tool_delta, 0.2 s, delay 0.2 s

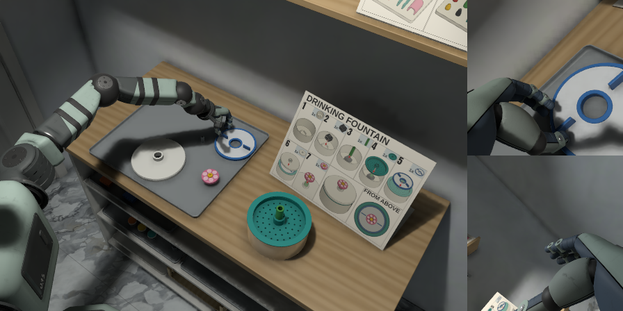R -72 852 166, 47 -16 87, 88 -4 -48, 81, tips 13 -10 103, 18 89 104, 3 90 105, -11 90 102. L -38 1140 1092, 12 99 -9, -57 -1 -82, 31, tips 13 -17 105, 20 -61 105, 5 -61 105, -8 -34 55. Camera 1193, 0 76 65, 100 0 0

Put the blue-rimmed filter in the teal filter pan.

R500500500 L500500521500501500490t500496500i500505500m501504500r500500500
